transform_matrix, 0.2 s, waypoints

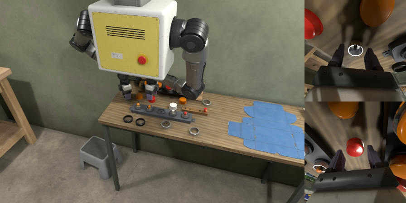R 336 50 46, 0 0 -100, 100 -9 0, 61. L 293 224 37, 0 0 -100, -71 -70 0, 55. Base. Camera -797 -351 914, 75 26 -61, 32 -95 -1
right matrix: 0.087 0.996 0.002 0.336 0.996 -0.087 0.001 0.050 0.001 0.002 -1.000 0.046; gripper: 0.061
left matrix: 0.705 -0.710 -0.004 0.293 -0.710 -0.705 -0.002 0.224 -0.001 0.004 -1.000 0.037; gripper: 0.055
base: 0.000 0.000 0.000

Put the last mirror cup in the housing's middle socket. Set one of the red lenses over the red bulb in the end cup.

right matrix: 0.084 0.996 0.005 0.335 0.996 -0.084 0.003 0.050 0.003 0.005 -1.000 0.023
left matrix: 0.704 -0.710 -0.004 0.293 -0.710 -0.704 -0.003 0.223 -0.001 0.004 -1.000 0.023
